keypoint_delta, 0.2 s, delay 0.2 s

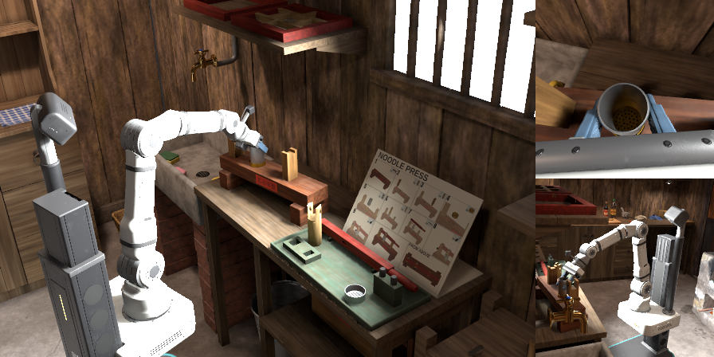R -86 948 2039, 42 72 56, 80 0 -60, 50. Camera 1129, -2 47 88, 100 5 0

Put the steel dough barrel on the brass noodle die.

R500511500511499492488499510
